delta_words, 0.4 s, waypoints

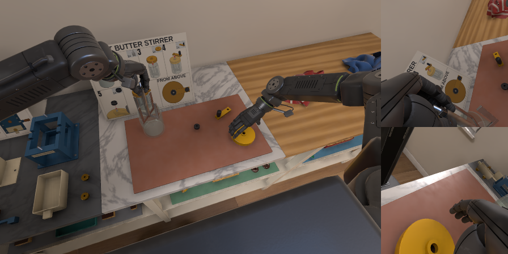R 224 622 384, -1 100 0, -88 -1 -48, 81, tips 13 -24 95, 18 102 96, 3 103 97, -11 103 94, -24 99 77. L -141 377 365, 0 100 -1, -40 -1 -91, 3, tips 13 -32 104, 21 -49 105, 5 -46 105, -9 -36 47, -18 -36 43. Base. Head -17 57. Camera 679, 0 84 54, 100 0 0

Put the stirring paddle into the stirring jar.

R right 0t500500500i500500499m500501500l500501499 L left 18 down 38 away 55 ccw 5 close 3t500489496i498507498m500505498r500500500l501500500 B500500500
